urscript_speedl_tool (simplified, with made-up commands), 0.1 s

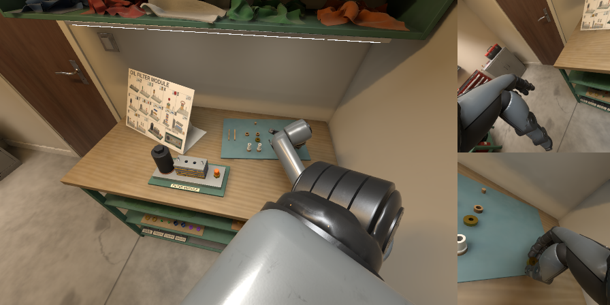R 274 575 530, -1 100 0, 56 0 83, 16, tips 17 29 123, 25 61 124, 6 63 124, -14 42 56. L -548 368 47, 0 100 0, 74 0 -67, 96, tips 17 13 122, 29 -106 123, 6 -107 125, -18 -107 121. Base. Head -48 48. Camera 623, 0 74 67, 100 0 0

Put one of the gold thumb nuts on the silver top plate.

right: speedl(in_tool([0.161, -0.157, -0.061, -0.01, 0.00, -0.22]), a=5)
right: rq_move(251)
right: set_thumb([0.000, 0.000, 0.000])
right: set_index([0.000, 0.000, 0.000])
right: set_middle([0.000, 0.000, 0.000])
right: set_ring([0.000, 0.000, 0.000])
left: speedl(in_tool([0.000, 0.000, 0.000, 0.00, 0.00, 0.00]), a=5)
left: rq_move(0)
left: set_thumb([0.000, 0.000, 0.000])
left: set_index([0.000, 0.000, 0.000])
left: set_middle([0.000, 0.000, 0.000])
left: set_ring([0.000, 0.000, 0.000])
set_base([0.000, 0.000, 0.00])
set_head([0.00, 0.00])
